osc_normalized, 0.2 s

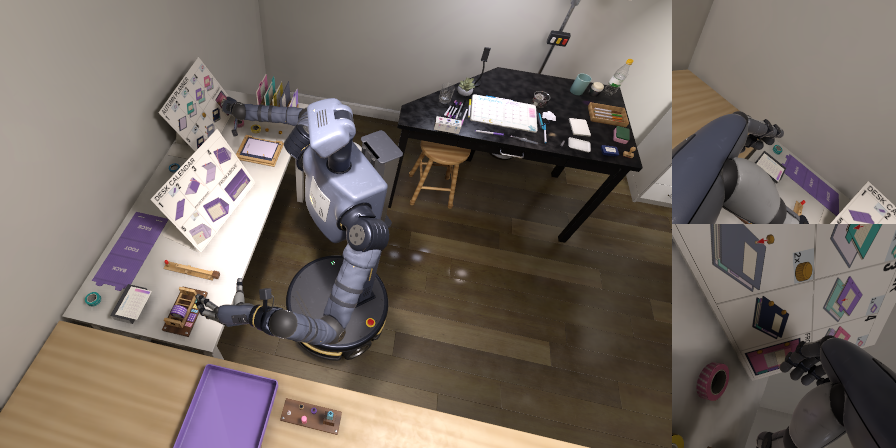R 121 -851 891, -55 -53 -65, 68 -74 4, 68, tips 15 5 125, 21 89 125, 4 88 125, -13 88 122, -27 89 109. L 531 188 1185, 2 -95 -31, -100 -1 -4, 96, tips 15 12 123, 21 -106 124, 4 -106 125, -13 -107 122, -28 -104 102. Base. Camera 547 785 2264, -31 -49 -81, -87 49 4

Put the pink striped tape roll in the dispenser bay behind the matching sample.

[-0.056, -0.088, -0.201, -0.049, -0.004, -0.155, -0.41, 0.000, 0.000, 0.000, 0.000, 0.000, 0.000, 0.000, 0.000, 0.000, 0.000, 0.000, 0.000, 0.000, 0.000, 0.000, 0.000, 0.000, 0.000, 0.000, 0.000, 0.000, -1.00, 0.000, 0.000, 0.000, 0.000, 0.000, 0.000, 0.000, 0.000, 0.000, 0.000, 0.000, 0.000, 0.000, 0.000, 0.000, 0.000, 0.000, 0.000]
